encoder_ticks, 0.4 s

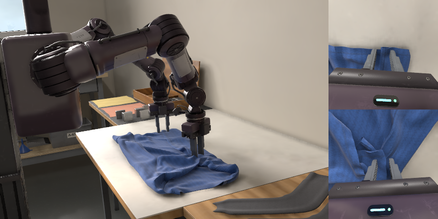R joints 104 0 -130 76 -54 23 -131, 528 -5 846, 0 0 -100, 87 49 0, 27. L joints -66 139 27 81 -46 24 31, 538 385 838, 0 0 -100, 99 -16 0, 31. Torso joints 710. Base. Camera 9 -1168 1307, 32 92 -22, 94 -34 -8
3234,2049,574,2909,1433,2306,557,27,1299,3633,2357,2967,1528,2326,2396,31,710,0,0,2048

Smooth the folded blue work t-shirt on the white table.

3231,2047,572,2905,1433,2308,556,25,1299,3632,2355,2969,1532,2321,2392,27,710,0,0,2048
